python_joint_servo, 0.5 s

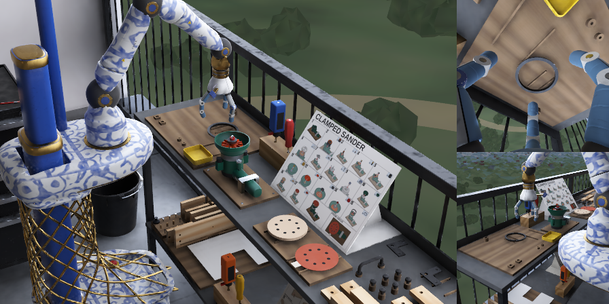R joints 13 23 9 111 -3 46 -107, 479 -36 139, -1 2 -100, -24 97 3, 104, tips 0 -59 147, 52 31 147, -52 31 147. Torso joints 515. Base. Camera -596 -2048 1298, 42 76 -50, 88 -48 0
arm.servo_j([0.227, 0.409, 0.154, 1.939, -0.053, 0.809, -1.861])
arm.gripper.move(0.104)
arm.move_thumb(0.000, -0.059, 0.147)
arm.move_index(0.052, 0.031, 0.147)
arm.move_middle(-0.052, 0.031, 0.147)
torso.move(0.515)
base.move(0.000, 0.000, 0.000)

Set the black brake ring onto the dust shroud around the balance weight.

arm.servo_j([0.108, 0.642, 0.194, 1.814, -0.117, 0.699, -1.846])
arm.gripper.move(0.135)
arm.move_thumb(0.000, -0.075, 0.147)
arm.move_index(0.065, 0.038, 0.147)
arm.move_middle(-0.065, 0.038, 0.147)
